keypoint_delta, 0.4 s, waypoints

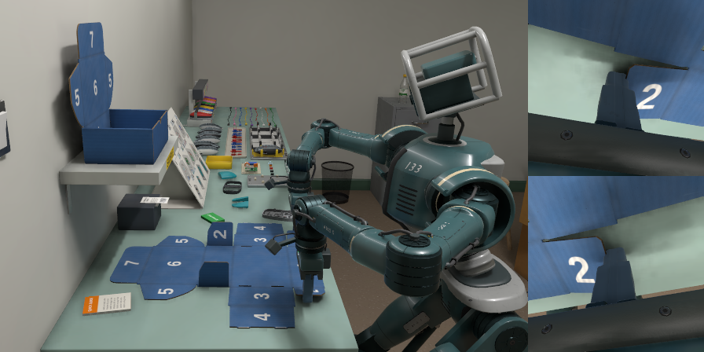R 110 604 1394, -1 100 -2, -2 2 100, 0. L 113 604 1021, 1 100 2, -2 -2 100, 0. Base. Camera 627, 1 30 95, 100 -2 0

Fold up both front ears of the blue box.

R500464468500493459500499459 L499464534499492539499499540 B500500500
